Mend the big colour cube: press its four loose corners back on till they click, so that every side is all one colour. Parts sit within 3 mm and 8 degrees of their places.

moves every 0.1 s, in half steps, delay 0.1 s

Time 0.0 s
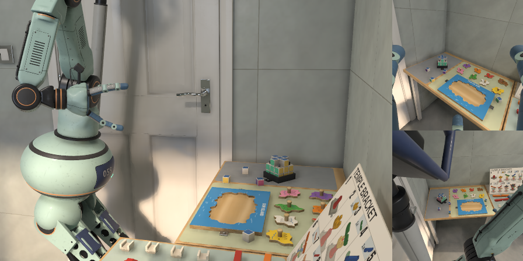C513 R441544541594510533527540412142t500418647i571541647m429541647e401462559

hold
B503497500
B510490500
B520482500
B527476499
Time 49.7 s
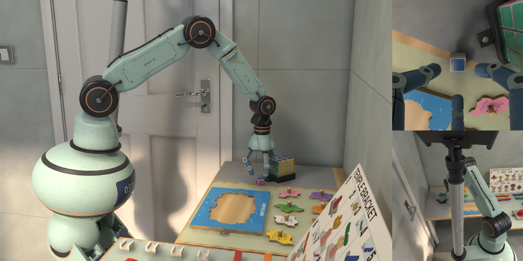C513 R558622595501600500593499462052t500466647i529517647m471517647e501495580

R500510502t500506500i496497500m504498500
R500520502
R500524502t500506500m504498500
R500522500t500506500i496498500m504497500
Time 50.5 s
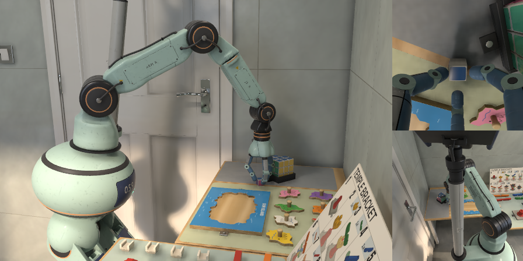C513 R558628596501600500593499462033t500478647i522513647m478512647e503499581

Rt500506500i496498500m504498500
Rt500500499i500499500m504498500
Rt500499499m504498500
Ri500499499m504498500
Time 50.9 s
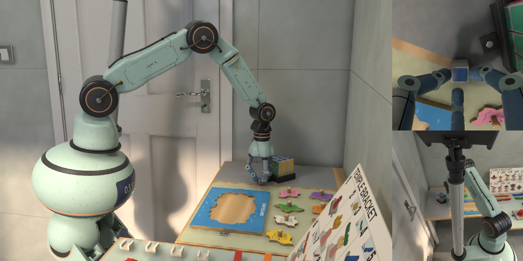C513 R558628596501600500593499462027t500481647i521513647m482510647e503499581

Rm504497500
Rm504497500
Rm504497500
Rm505498500
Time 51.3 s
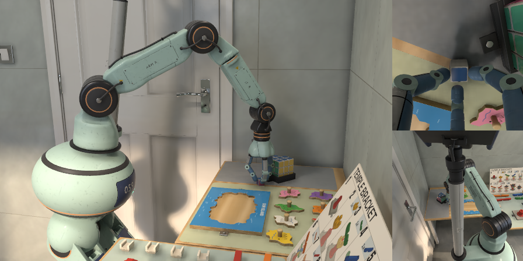C513 R558628596501600500593499462024t500480647i521513647m487507647e503499581

Rm505498500
Rm505498500
Rm505497500
Rm505497500
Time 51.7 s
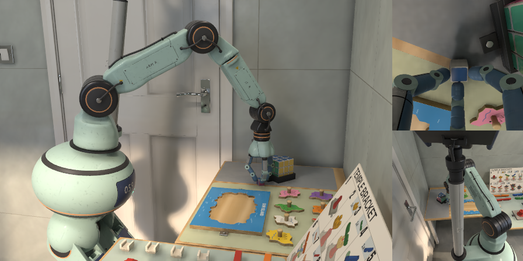C513 R558628596501600500593499462020t500480647i521513647m492505647e503499581

Rt500502499i498499499m502498498
Rt500505498i493496498m505497496
Rt500507497i491494496m507496494
R500496500m506497496
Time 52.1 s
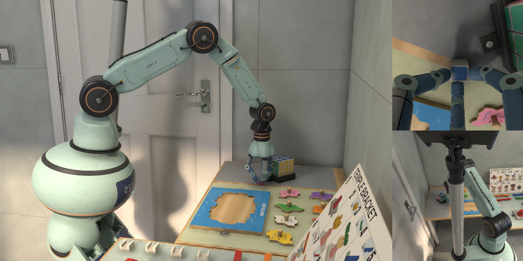C513 R558628596501600500593499462016t500481646i520512646m495503646e503499581

R500490500500498500500
R500482500500484500500t500506498
R500474500500468500500
R500466500500448500500
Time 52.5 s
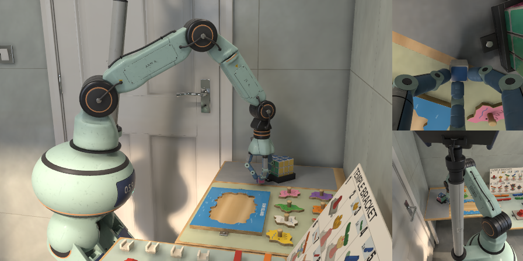C513 R558624596501600500596499474016t500482646i520512646m495503645e502496580

R500462500498436500500
R500458500498430500500
R500458500498428500500t500508497i491493496m507496496
R500458500498428500500t500509496i490492495m508496495
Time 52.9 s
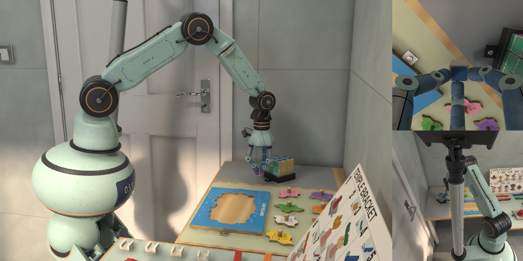C513 R558617595501600499599499517016t500482646i520512646m495503645e499492580

R500460502500428500500i489492495
R503460504500428500500
R505464507498428500500
R511470516498428500500
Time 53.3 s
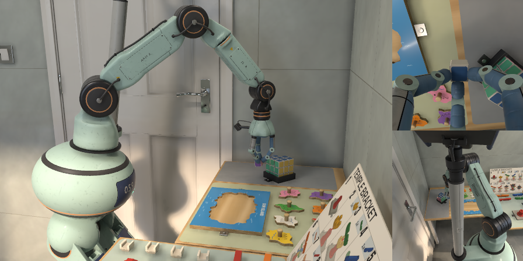C513 R558608596502600499576499565015t500482646i520512646m495503645e495487579

R517478525498428500500
R522490530498430500500
R523498534498428500500
R525502536498430500500
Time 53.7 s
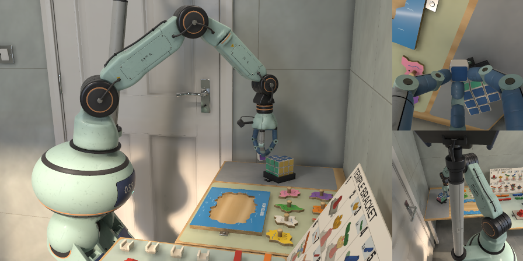C513 R562604601502600498532501595015t500482646i520512646m495503645e495487581

R528502537498428500500
R526502538498428500500
R526502538498430500500
R528502537498428500500
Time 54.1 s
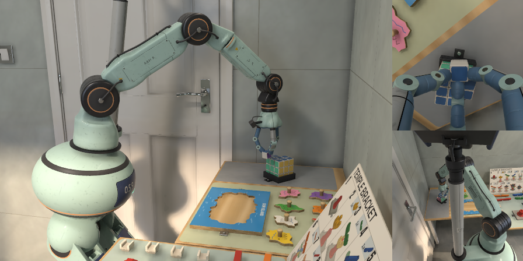C513 R568605609502600498479503598015t500482646i520512646m495503645e498492586

R528504539498428500500t500509496i489491494m507496496
R528502539498428500500
R526502538496430501500
R526502538496430501500
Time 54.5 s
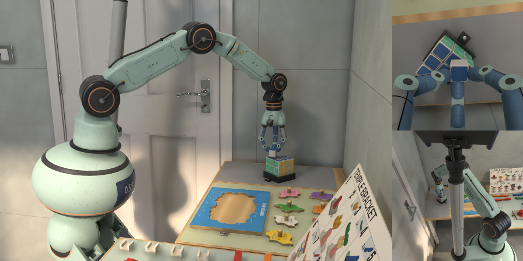C513 R574605618503600497432504573015t500482646i520512646m495503645e501500591

R526504538498428502500
R523502532498428502500
R517502525498432500500
R512500518498442500500
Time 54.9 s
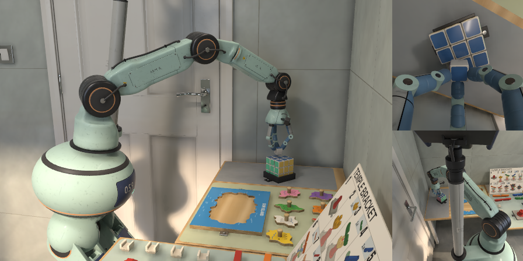C513 R579605625503600496404504528015t500482646i520512646m495503645e503508595

R506502511498456500500
R505500505500476500500
Rt500508497i491491496m505498498
Rt500507497i493492496m503499499
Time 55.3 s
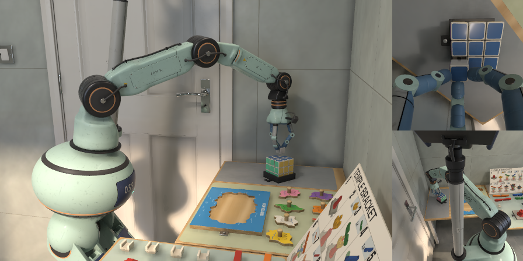C513 R580606627503600496400503501015t500482646i520512646m495503645e504511597

hold
R500502500m503498498
R500508500
R498516500
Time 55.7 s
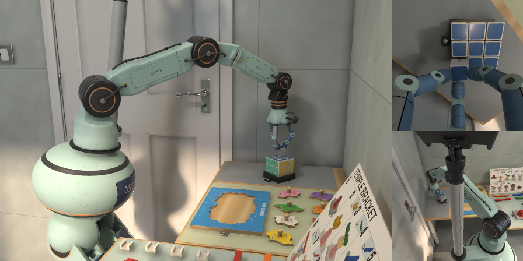C513 R580606627503600496400503501016t500482646i520511646m495503646e504511597

R500520500
R500520500
R500516498
R500512498
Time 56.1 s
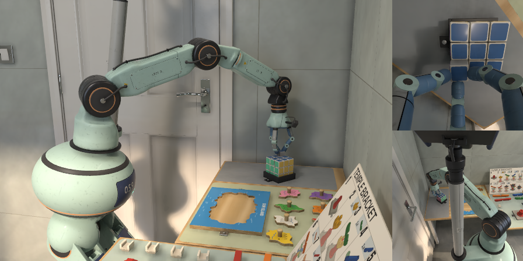C513 R580610627503600496400503502016t500482646i520511646m495503646e505513598

R500508498
hold
R500500500
hold
Rt500505498i494495497m502499499
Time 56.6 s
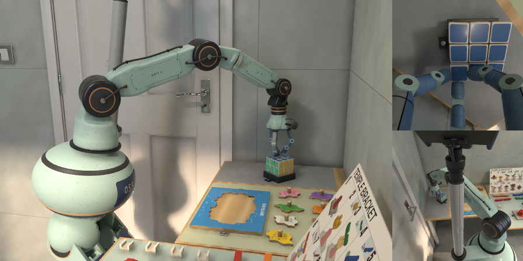C513 R580611627503600496400503502016t500482646i520511646m495503646e505514597

R500500500500498500500t500502499i498498499m501499499
Rt500499500i501500500m499501500
Rt500497500i503501500m497502500
Rt500495500i504502500m495503500
